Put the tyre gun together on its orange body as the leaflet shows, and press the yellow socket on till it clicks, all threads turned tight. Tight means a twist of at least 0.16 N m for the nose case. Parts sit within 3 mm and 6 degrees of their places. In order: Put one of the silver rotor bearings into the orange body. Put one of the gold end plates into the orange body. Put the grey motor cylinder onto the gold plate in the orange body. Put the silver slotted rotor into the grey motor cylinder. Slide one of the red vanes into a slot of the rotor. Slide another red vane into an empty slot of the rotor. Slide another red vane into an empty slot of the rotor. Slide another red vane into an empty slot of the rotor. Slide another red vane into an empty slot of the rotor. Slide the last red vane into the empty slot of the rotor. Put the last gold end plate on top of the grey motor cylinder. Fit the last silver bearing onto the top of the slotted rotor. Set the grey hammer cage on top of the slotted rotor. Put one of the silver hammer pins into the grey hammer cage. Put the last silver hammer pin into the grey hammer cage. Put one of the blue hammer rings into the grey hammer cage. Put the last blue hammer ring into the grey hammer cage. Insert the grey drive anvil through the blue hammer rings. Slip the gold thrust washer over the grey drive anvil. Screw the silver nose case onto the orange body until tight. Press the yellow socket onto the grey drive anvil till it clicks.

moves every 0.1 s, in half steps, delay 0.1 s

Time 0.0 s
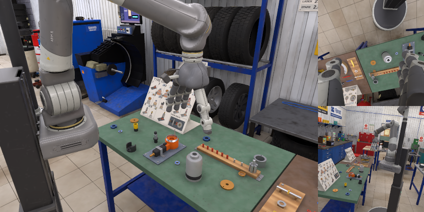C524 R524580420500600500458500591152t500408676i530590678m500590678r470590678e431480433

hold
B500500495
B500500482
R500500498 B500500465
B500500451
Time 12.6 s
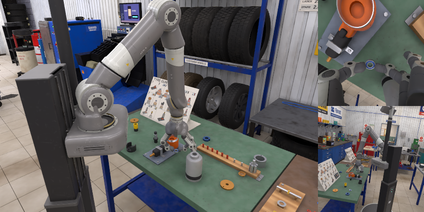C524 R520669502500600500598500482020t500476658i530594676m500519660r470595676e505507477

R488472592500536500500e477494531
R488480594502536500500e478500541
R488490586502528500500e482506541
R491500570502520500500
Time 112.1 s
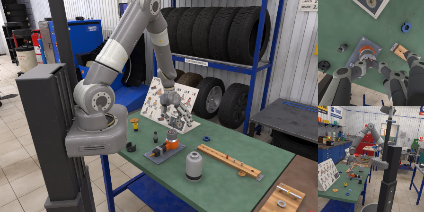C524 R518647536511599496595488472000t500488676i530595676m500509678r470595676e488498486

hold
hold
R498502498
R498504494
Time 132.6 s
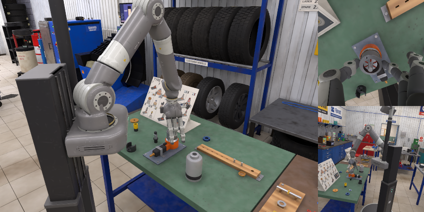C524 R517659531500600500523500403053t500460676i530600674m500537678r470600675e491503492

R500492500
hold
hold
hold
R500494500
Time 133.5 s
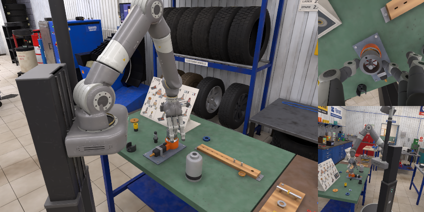C524 R517657531500600500523500403053t500460676i530600675m500537678r470599675e490502491

R500478500
R500474500
R498474500
R500472500
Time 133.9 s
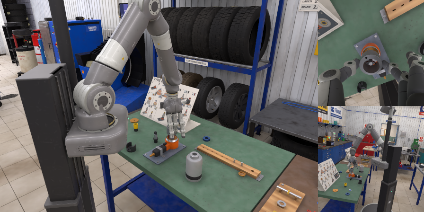C524 R517652531500600500523500403053t500460676i530600675m500537678r470599675e488499489

R500472498
R500472498
R500474500
R500478500
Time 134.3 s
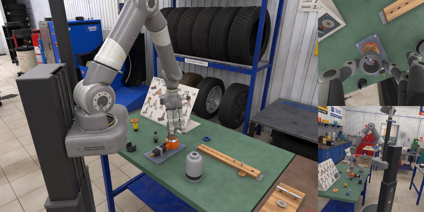C524 R517646531500600500523500403053t500460676i530600675m500537678r470599675e485496486

R500482500e499492486
R500484500
R500490500
hold
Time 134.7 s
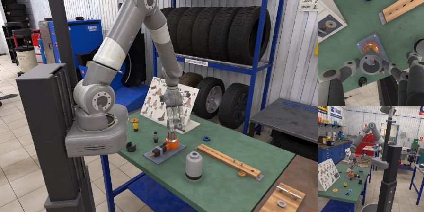C524 R517643531500600500523500403053t500460676i530600675m500537678r470599675e484494483

R500496500
hold
hold
R494498498
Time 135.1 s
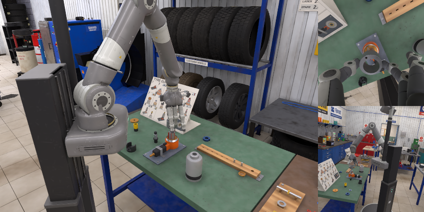C524 R517643531500600500523500403053t500460676i530600675m500537678r470599675e484494483

R488500497
R482498495
R476496493
R470496493
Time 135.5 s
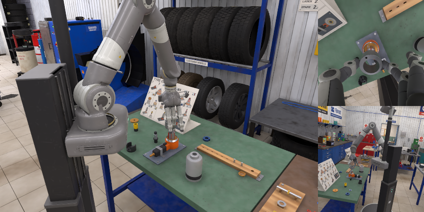C524 R514643530500600500523500403053t500460676i530600675m500537678r470599675e483493483

R466498492
R466504490
R470510491
R476516493
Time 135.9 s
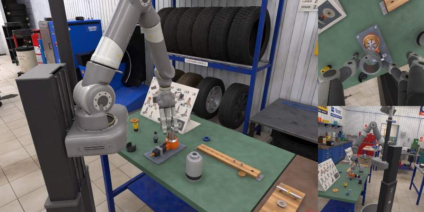C524 R507644528500600500523500403053t500460676i530600675m500537678r470599675e480491483

R482524495
R488530497
R494532498
R498530500
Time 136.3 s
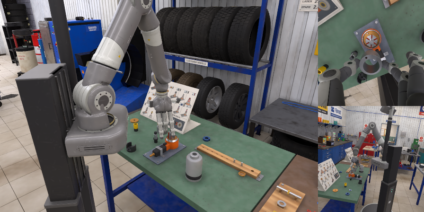C524 R503650528500600500523500403053t500460676i530600675m500537678r470599675e480493486

R498528500
R500522500
R500518498
R500512498
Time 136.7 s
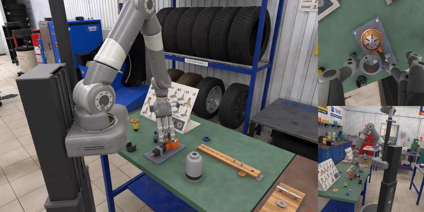C524 R503657528500600500523500403053t500460676i530600675m500537678r470599675e483497491

R498506500
R498500500
hold
hold
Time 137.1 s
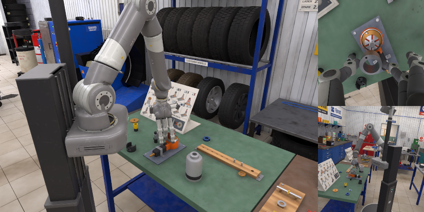C524 R503658528500600500523500403053t500460676i530600675m500537678r470599675e484499493

hold
R502498500
R504498500
R504498500
R504496500
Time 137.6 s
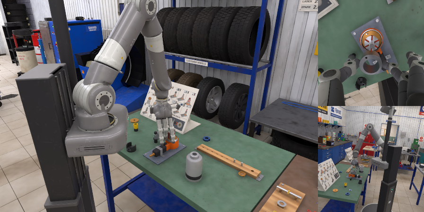C524 R504658528500600500523500403053t500460676i530600675m500537678r470599675e484499493

R504496500
hold
R502498500
R504498500
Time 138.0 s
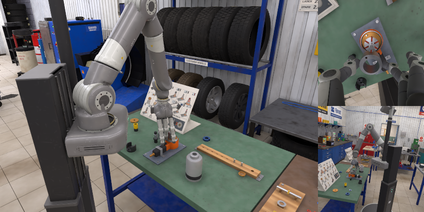C524 R504658528500600500523500403053t500460676i530600675m500537678r470599675e484499492

hold
R502498500
hold
R502496500
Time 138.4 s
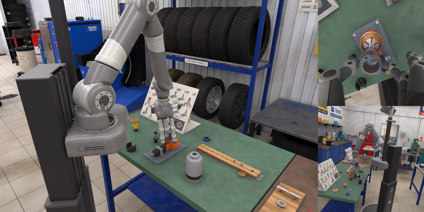C524 R505658528500600500523500403053t500460676i530600675m500537678r470599675e485499492

hold
hold
R498498500
hold
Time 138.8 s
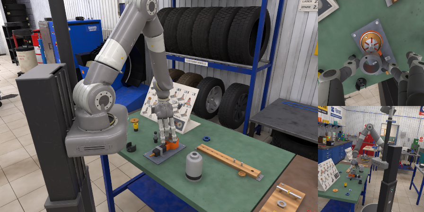C524 R505658528500600500523500403053t500460676i530600675m500537678r470599675e485499492

R496498498
R496498498
hold
hold
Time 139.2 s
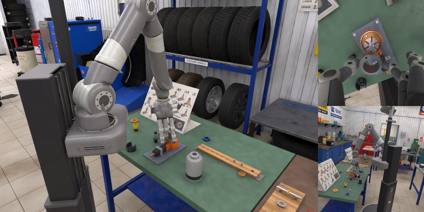C524 R504658528500600500523500403053t500460676i530600675m500537678r470599675e485499492

R498494500
R496488502
R494478500
R496470500
R496464500500498500500
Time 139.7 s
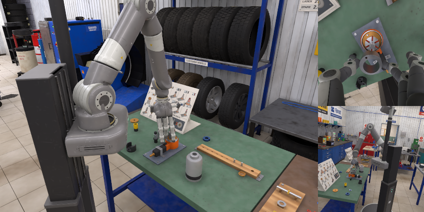C524 R504656528500600500523500403053t500460676i530600675m500537678r470599675e483497491

R498460498
R502460498500498498500
R506464500500498498500e489484473
R512470505500496500500
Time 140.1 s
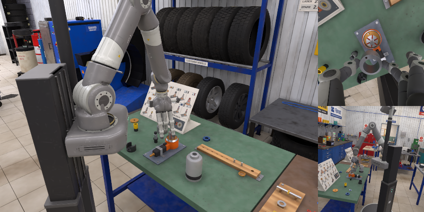C524 R504648528501600500524500403053t500460676i530600675m500537678r470599675e479492486

R522476507500496500500
R528484507
R530492507500498498500
R534496508500496498500
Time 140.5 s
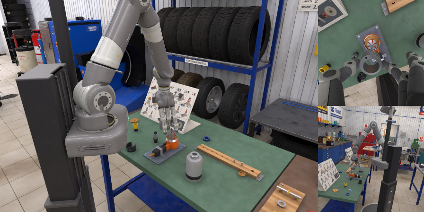C524 R508643529501600500527500404053t500460676i530600675m500537678r470599675e479491483

R532498505
R526502505502498498500
R518506505
R512506503500498498500
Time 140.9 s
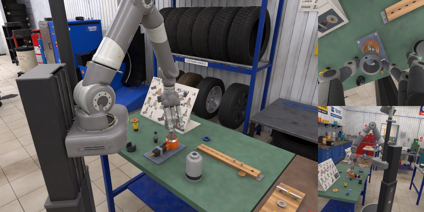C524 R515643531502600501529500404053t500460676i530600675m500537678r470599675e482493483

R508508500
R502510500
R500510500
R500506500
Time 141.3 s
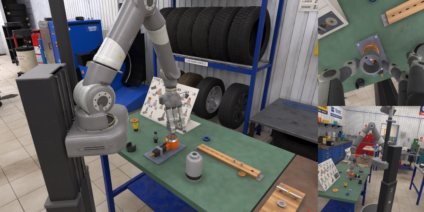C524 R516646531503600500530500405053t500460676i530600675m500537678r470599675e484495485

R500502500
hold
hold
R500500500498506504500
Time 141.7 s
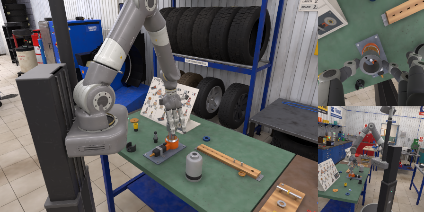C524 R517647531503600501530500405053t500460676i530600675m500537678r470599675e485495486

R502502500498510506500
R504504500
R502504498500502500500
R500504498
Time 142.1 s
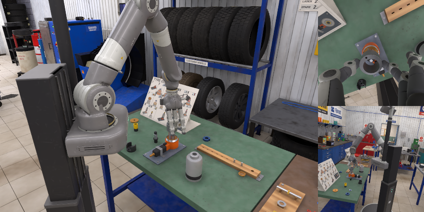C524 R517648531500600499525499403053t500460676i530600675m500537678r470599675e486497486

R500506500
R500506500
R500504500
R498502500
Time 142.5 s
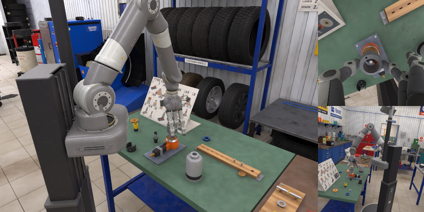C524 R517650531501600499525499403053t500460676i530600675m500537678r470599675e487498487

hold
hold
hold
hold
R500500500
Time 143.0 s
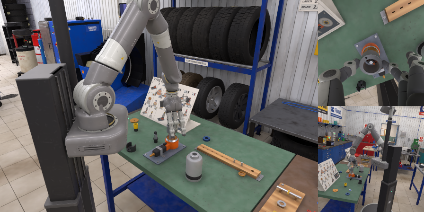C524 R517651531501600499525499403053t500460676i530600675m500537678r470599675e487498488

R500502500
R500502500
R500500500
R500500500
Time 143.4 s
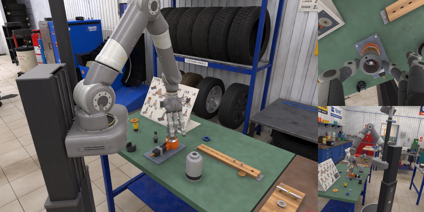C524 R517651531501600499525499403053t500460676i530600675m500537678r470599675e487498488

R500500500
R500500500
hold
hold
R500498500
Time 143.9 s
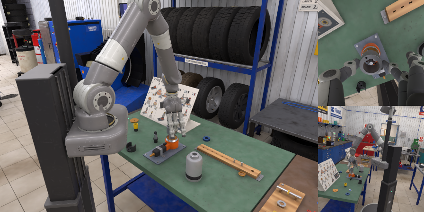C524 R517652531501600499525499403053t500460676i530600675m500537678r470599675e488499489

R498502500
R498506498
R500508498
R500508500
R500508500
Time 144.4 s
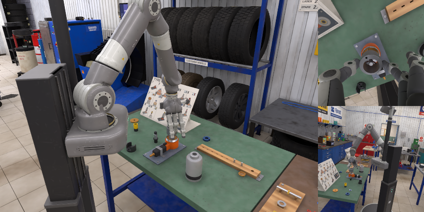C524 R517654531501600499525499403053t500460676i530600675m500537678r470599675e488500489

R500508500
R500508500
R500508498
R500508498
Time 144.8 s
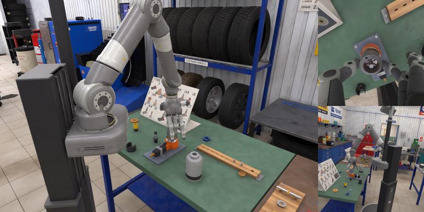C524 R517656531501600499525499403053t500460676i530600675m500537678r470599675e489501491

R500508500
R500508500
R498506500
R498502500t500515497m500476493
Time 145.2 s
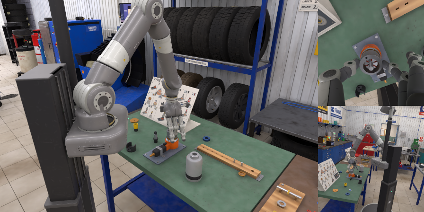C524 R517659531501600499525499403053t500460676i530600675m500537678r470599675e490503492

hold
hold
R500500498500500502500
R500504498
R500506500500500502500
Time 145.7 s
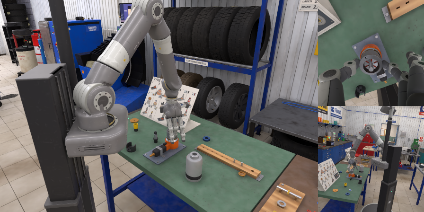C524 R517659531500600499525499403053t500460676i530600675m500537678r470599675e491503492

R500506500
hold
hold
hold
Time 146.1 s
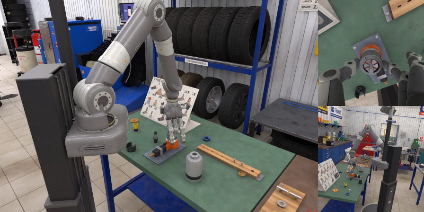C524 R517661531499600499525499403053t500460676i530600675m500537678r470599675e492504493

R500500498t500511498m500482495
Rt500504500m500494499
Rt500499500m500501500
Rt500498500m500502500
Rt500497500m500503500
Rt500496500m500504500
Rt500496500i500512493m500505500r500512492
Ri500515491m500503500r500515491
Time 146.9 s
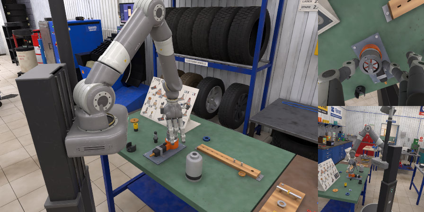C524 R517661531499600499525499403061t500456676i530600675m500540678r470599675e492504493

Rt500499500i500513491r500516490
R500492500i500509493r500513490
R500484500i500506495r500507494
R498474500r500508493
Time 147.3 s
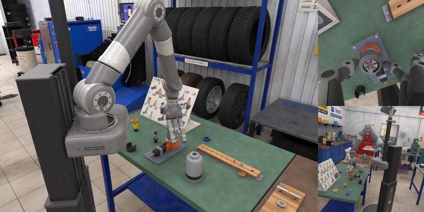C524 R517660531499600499525499403066t500454676i530612667m500543678r470617664e492504492

R500464500i500507495r500509492
R500458500i500504497r500505496
R500460500i500505496r500504496
R500468500i500506494r500502498e493484478
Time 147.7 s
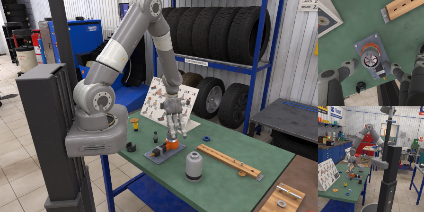C524 R517653531500600499525499403066t500454676i530618663m500543678r470623659e488499489

R500474500
R500486498i500505496
hold
hold
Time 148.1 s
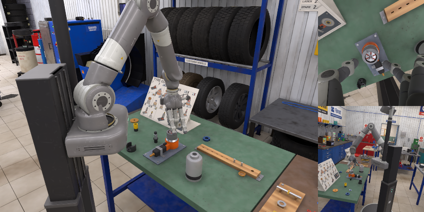C524 R517647531500600499525499403066t500454676i530620661m500543678r470625657e487496485

hold
Rm500501500
Rt500493502m500507502
Rt500478505m500522504
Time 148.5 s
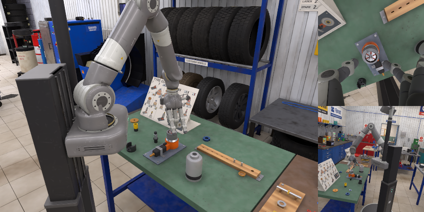C524 R517647531499600499525499403066t500454676i530623658m500544678r470625657e487496485

Rt500464502m500531502
Rt500462498m500538498
Rt500476497m500527496
Rt500488497
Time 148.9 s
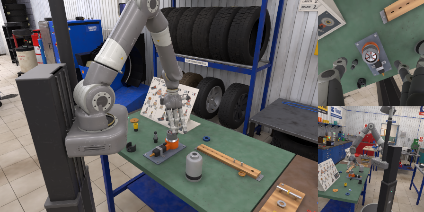C524 R517647531499600499525499403142t500417679i530623658m500582681r470625657e487496485

Rt500492497
Rt500495498
R500498502t500501499i500501499m500496500
R494494508t500511500m500488500
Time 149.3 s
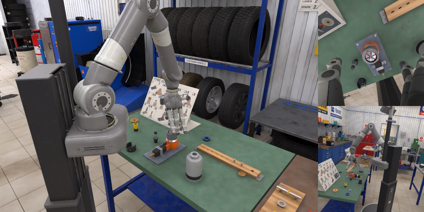C524 R517647531499600499525499403152t500408676i530623658m500590678r470625657e487496485

R487490517500498500500t500511500
R476490533500496500500t500510499i500502498m500490499
R466494548500494500500t500508499m500490499
R457500558500492500500t500507499m500489499
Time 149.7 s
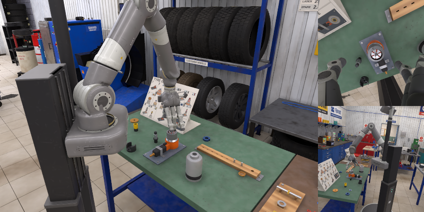C524 R513645537499600499527500404131t500421676i530622659m500575678r470625657e485496487

R455502562500490500500t500506500m500488500
R455502562500490500500t500507499m500487500
R453504562500490500500t500507500m500487501
R453508562502490500500t500508500m500487500
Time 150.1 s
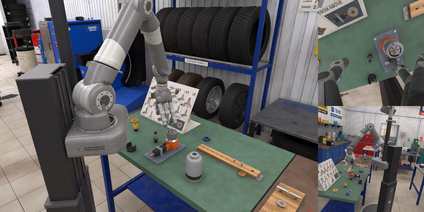C524 R503646551499600499534499406107t500429676i530622660m500560678r470625657e481498494

R455508564502490500500t500509500m500488499
R455510562500488500500t500509500m500488494
R455510562500488500500t500510500m500489489
R453512562502488500500t500510500m500494493e490524536
